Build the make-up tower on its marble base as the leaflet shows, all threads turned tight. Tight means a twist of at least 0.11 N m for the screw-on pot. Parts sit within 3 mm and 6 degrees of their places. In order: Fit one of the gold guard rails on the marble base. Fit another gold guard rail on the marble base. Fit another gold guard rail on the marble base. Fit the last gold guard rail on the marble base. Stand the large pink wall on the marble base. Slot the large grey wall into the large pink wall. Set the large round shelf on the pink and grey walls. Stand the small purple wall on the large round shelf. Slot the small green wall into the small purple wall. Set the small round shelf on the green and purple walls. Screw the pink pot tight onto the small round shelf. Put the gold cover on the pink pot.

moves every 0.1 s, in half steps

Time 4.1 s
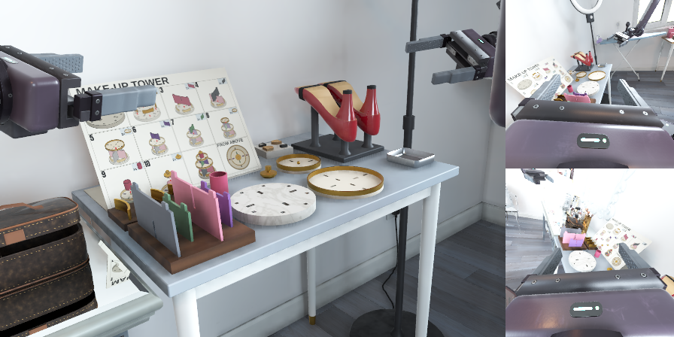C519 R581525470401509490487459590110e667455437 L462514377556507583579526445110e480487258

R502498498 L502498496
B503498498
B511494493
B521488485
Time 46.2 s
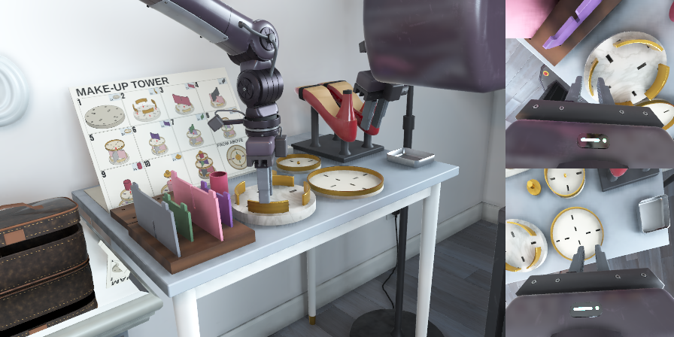C519 R565562497485594530590500543020e635475510 L503582453499600501518499598029e455475410

L435418481505542516500
L418432477510560523500e484450428
L410448476512568525500e480464404
L411458479516568523500e482492378
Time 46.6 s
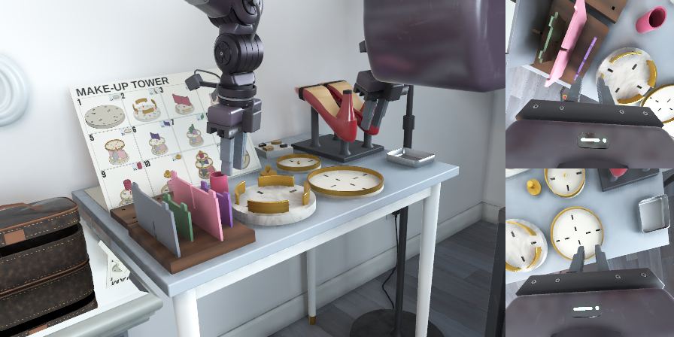C519 R565562497485594530590500543020e635475510 L486566449486598511556499583029e451465393

L419470481514556519500e487522368
L431478482511542513500e498538379
L451492486507526509500e503540414
L475506492504512504500e504526456
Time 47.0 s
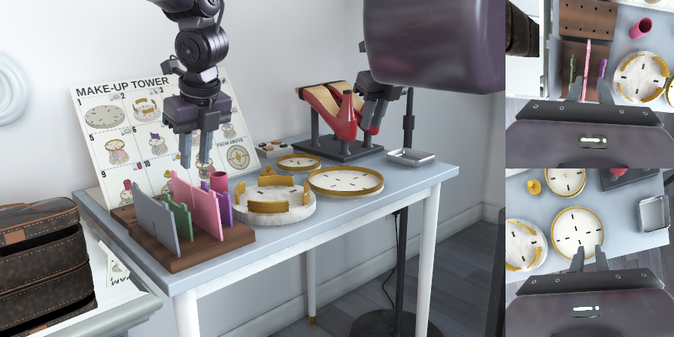C519 R564562497485594531590500543020e635475510 L471562445482595525580499560029e450472367

L490510497502504502500e501512486
L498506500
hold
hold
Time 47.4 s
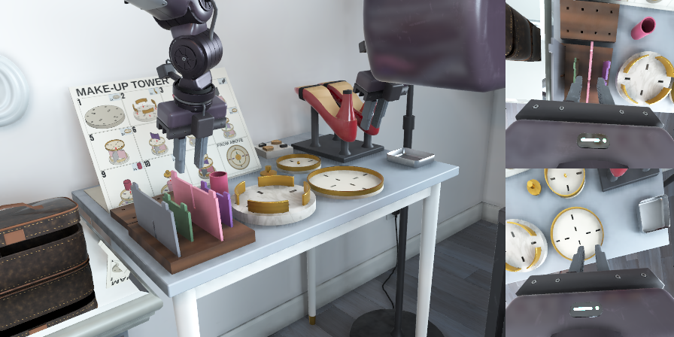C519 R565562497485594531590500543020e635475510 L469563445482595526581500559029e450473364

hold
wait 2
L506498500
hold
hold
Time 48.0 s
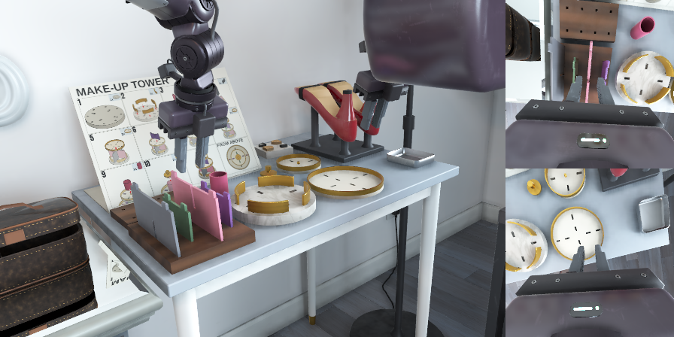C519 R565562497485594531590500543020e635475510 L469563445482595526581500559029e450473365

L502502498
L502522498502502496500
L504544498505502492500
L502552498504500494500
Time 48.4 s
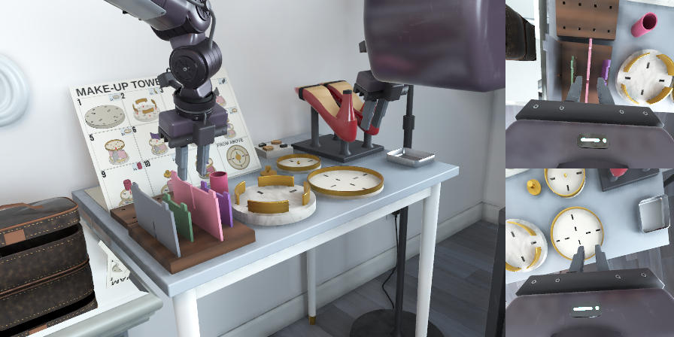C519 R565562497485594531590500543020e635475510 L470568445485595527581496558029e450475364

L502550498e500520506
L502538498e497516510
L502526498e495508510
L502512498e500504506
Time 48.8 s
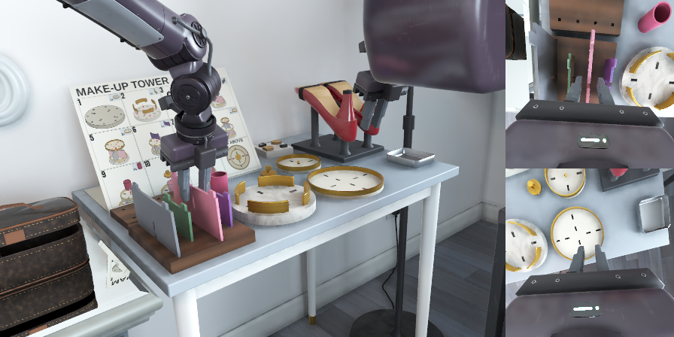C519 R565562497485594531590500543020e635476510 L470577445485595528581495558029e450478365

hold
hold
L500498500
L500498500500500500472
